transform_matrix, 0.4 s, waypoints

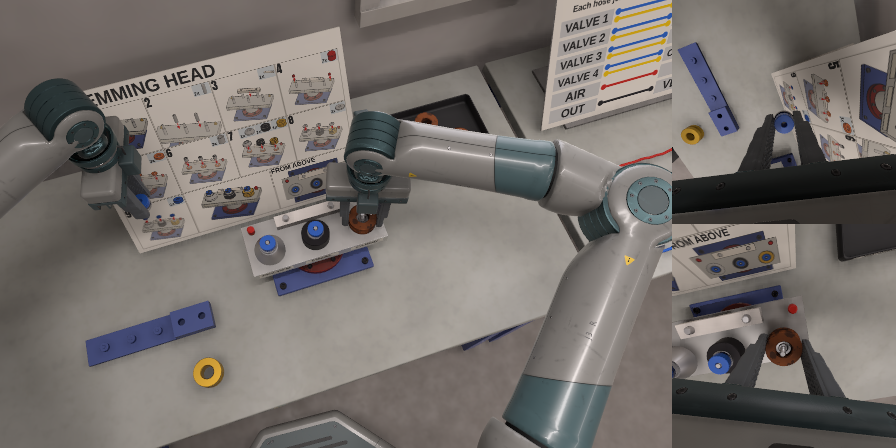R 564 -231 124, 0 0 -100, -27 -96 0, 51. L 659 142 184, 0 0 -100, 99 -12 0, 28. Base. Camera 233 -95 959, 37 -9 -93, -24 -97 0
right matrix: 0.963 -0.270 0.002 0.564 -0.270 -0.963 0.003 -0.231 0.001 -0.003 -1.000 0.124; gripper: 0.051
left matrix: 0.117 0.993 0.004 0.659 0.993 -0.117 0.002 0.142 0.002 0.003 -1.000 0.184; gripper: 0.028
base: 0.000 0.000 0.000

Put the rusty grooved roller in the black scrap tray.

right matrix: 0.963 -0.271 0.001 0.569 -0.271 -0.963 0.004 -0.237 -0.001 -0.004 -1.000 0.180; gripper: 0.041
left matrix: 0.117 0.993 0.004 0.658 0.993 -0.117 0.002 0.142 0.003 0.004 -1.000 0.185; gripper: 0.022
